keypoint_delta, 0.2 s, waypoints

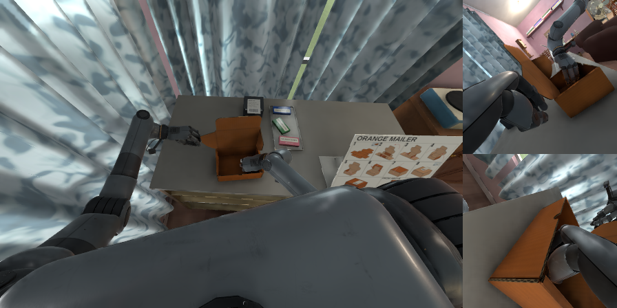R 86 730 314, -3 93 36, -99 1 -10, 0, tips 13 41 123, 24 49 122, 6 52 124, -13 51 121. L -167 627 393, 50 86 7, -86 50 -8, 0, tips 17 -38 123, 24 -55 125, 6 -52 125, -13 -52 121. Base. Head -14 62. Camera 1529, 0 88 47, 100 0 0

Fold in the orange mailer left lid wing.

R504512502502499500502500500t500503499i500504503m500500499r500500500 L520505527506497497505496497t500496500i500503500m500501500r500499500 B500500500
